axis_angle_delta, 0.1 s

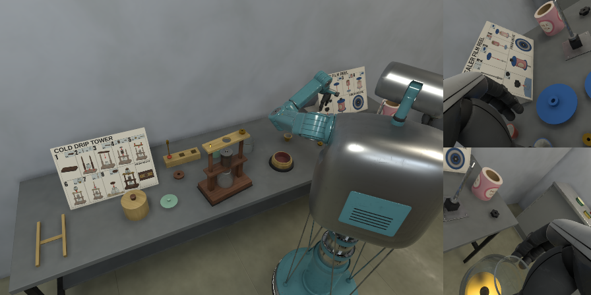R 482 -238 322, 0 0 -100, 92 -38 0, 51, tips 15 12 124, 21 77 126, 4 78 125. L 578 213 279, 0 -1 -100, -97 23 0, 50, tips 15 -15 124, 21 -79 126, 4 -80 125. Base. Camera -850 273 1104, 71 26 -65, 36 -93 2

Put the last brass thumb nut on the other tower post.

right position: 0.0 0.0 0.1; gripper: 3.6; thumb: 0.1 1.4 -0.1; index: -0.1 -0.9 -0.1; middle: 0.0 -0.5 -0.1
left position: 0.4 -1.3 -5.1; rotation: 0.13 -0.06 0.99 3.5; gripper: 5.0; thumb: 0.0 0.1 0.0; index: 0.0 0.0 0.0; middle: 0.0 0.0 0.0
base: 0.0 0.0 0.0
